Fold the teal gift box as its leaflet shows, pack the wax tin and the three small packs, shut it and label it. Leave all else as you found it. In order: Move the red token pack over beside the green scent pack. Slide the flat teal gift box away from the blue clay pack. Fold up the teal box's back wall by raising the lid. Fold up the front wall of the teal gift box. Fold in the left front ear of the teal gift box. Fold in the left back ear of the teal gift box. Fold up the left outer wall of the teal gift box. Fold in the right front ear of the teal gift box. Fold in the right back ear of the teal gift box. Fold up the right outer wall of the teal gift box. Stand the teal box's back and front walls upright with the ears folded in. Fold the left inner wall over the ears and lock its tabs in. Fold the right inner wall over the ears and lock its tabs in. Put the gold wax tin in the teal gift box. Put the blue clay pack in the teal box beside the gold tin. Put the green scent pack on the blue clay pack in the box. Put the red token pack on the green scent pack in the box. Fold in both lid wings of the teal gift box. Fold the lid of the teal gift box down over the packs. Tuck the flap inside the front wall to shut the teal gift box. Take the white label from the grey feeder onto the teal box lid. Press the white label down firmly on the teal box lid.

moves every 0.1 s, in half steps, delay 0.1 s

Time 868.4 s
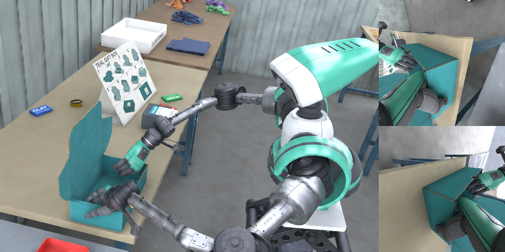C531 R464714524427562529492535406006t516532624i521555625m505551622r488552621l472568609e556664591 L450714463422562505466465412004t516465624i521443625m504449622r488449622l472448610e546668393

hold
hold
R498500499 L498500499500500500500
hold
hold
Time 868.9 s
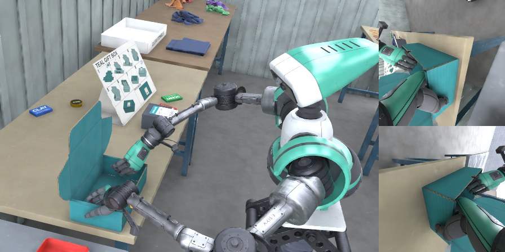C531 R463714523427562529492535406005t517533624i521556625m505551622r488552621l472568609e556664591 L450714463422562506466466412004t516465624i521443626m504449622r488449622l472448610e546668393

hold
hold
R500500500 L500500500500500500500
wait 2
Lt501469485i499518492m501507496
Rt500512496l500499500 Lt500475490i499514494m500506497
R502506501t500504499i500498500m500499500 L502506501498500499500t500490497i499506498m500502499
R503510499501500498500t500499500i500501500m500501500l500501500 L504512500t500501500i499500500m499500500
R503512499t500499500r500502500l500502500 L503512499496500498500i500499500m500498500r500498500l500498500
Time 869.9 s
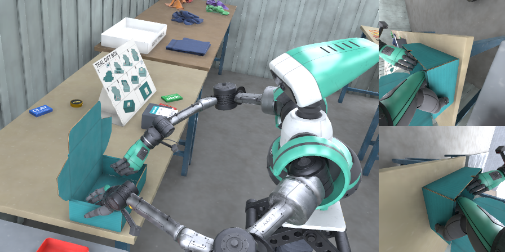C531 R463714523427562529492534406006t517533624i521556625m505551623r488552621l472567609e556664591 L450714463422562506466466412005t516465625i521443625m504449622r488449622l472448610e546668393

R502510501t501499500i500502500m500503500r500503500l500503500 Lt501500499i500497500m500497500r500497500l500497500
Rt501499500i500503500m500503500r500504500l500503500 Lt501500499i500497500m500497500r500496500l500496500
Rt500496500i500507500m500507501r500506500l500506500 L500500500t500503500i500495500m500494501r500494500l500494500
Rt499489500i500514500m500514502r500514500l500510500 Lt500509500i500489500m500488502r500484500l500485500
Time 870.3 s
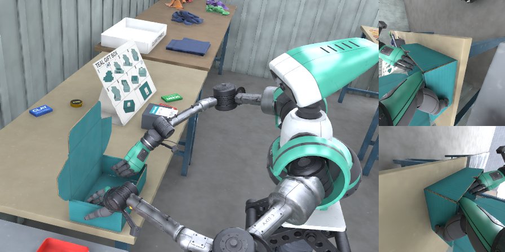C531 R464716523428563529493535407011t517530624i521559625m505554623r488555621l472571609e556664591 L450715463423563505466465413011t516468624i521440626m504446622r488446622l473444610e545668393

Rt499484500i500517500m500516502r500518500l501513500 Lt499513500i500486500m500482503r500480500l500482500
Rt499482500i500518500m500518502r500521501l501513500 Lt499516500i500484500m500485502r500479500l500483500
Rt499482500i500517500m500518501r500522500l501513498 Lt499516500i500484500m500484501r500486500l499480500
Rt499482500i500517500m500518501r500517501l500513496 Lt500517500i500483500m500483501r500483500l500484499
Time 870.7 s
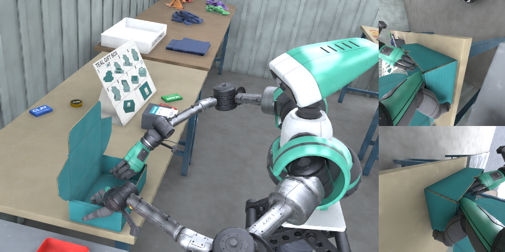C531 R464716523428563529493535407043t516516624i522576625m505571625r488573622l473585610e556664591 L450715463423563505466465413038t515480624i521426626m504429625r488426622l473427610e545668393

Rt500484500i499516500m499520500r500517500l500512495 Lt500518500i500483500m500481501r500483500l501485497
Rt500491500m499515500r500511500 Lt500514500i500487500m500483500r500484500l501490496
Rt500497500r500507499l500503499 Ll499490496
Ri500501500l500499501 Li500497499
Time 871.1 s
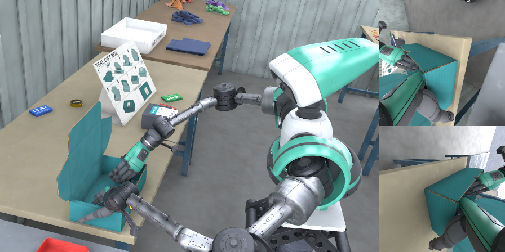C531 R464716523428563529493535407086t515495625i521597626m504596626r488596622l473600604e556664591 L450715463423563505466465413083t515503625i521405626m504406626r487404622l473406608e545668393

Li501498499
Li501498499l500498499
hold
R500498500 Li501498500
R500496500 L502496501
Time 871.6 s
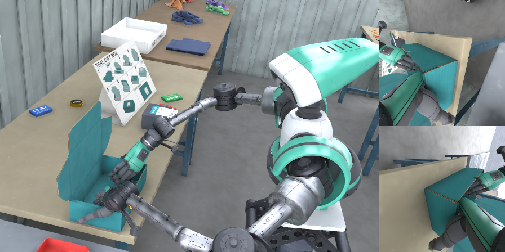C531 R464716523428563529493535407086t515496625i521597626m504597626r488598621l473598606e556664591 L450715463423563505466465413086t515504625i521403625m504403626r487402622l473403606e545668393

R500478500 L502476501i501498500
R502458501 L500454500i501498500
R505438503 L505432494i499500500
R514428507 L513426486i499501500
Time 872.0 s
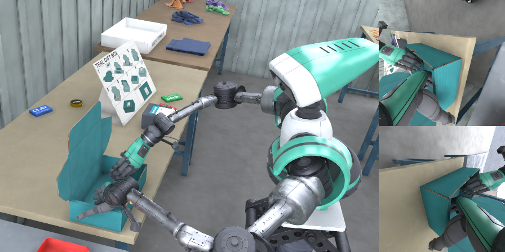C531 R464710524428563529493535407086t515496625i521597626m504597626r488598621l473598606e556663591 L450709463422563505466465413088t515504625i522401625m504403626r487402622l473403606e545667393

R532422513499500497500 L526420477501500498500
R547422522497502496500 L539424470502498496500i500501500
R558438532491504491500 L551442473506494487500
R563458539485508484500 L556464485509488477500
